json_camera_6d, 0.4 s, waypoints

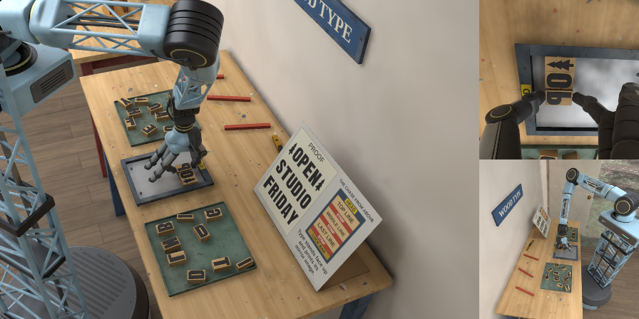R -191 21 1719, -9 70 71, -92 22 -33, 48, tips 0 -37 176, 30 117 164, 0 34 178, -30 114 166. Base. Camera 2139, 5 -71 -71
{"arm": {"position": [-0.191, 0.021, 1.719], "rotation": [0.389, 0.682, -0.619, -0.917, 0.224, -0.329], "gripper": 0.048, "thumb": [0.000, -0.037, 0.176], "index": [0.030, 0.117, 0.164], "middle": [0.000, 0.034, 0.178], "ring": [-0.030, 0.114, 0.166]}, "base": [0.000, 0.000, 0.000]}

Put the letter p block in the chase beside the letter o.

{"arm": {"position": [-0.189, 0.027, 1.719], "rotation": [0.389, 0.682, -0.620, -0.917, 0.226, -0.328], "gripper": 0.033, "thumb": [0.000, -0.035, 0.176], "index": [0.030, 0.120, 0.161], "middle": [0.000, 0.031, 0.178], "ring": [-0.030, 0.120, 0.161]}, "base": [0.000, 0.000, 0.000]}
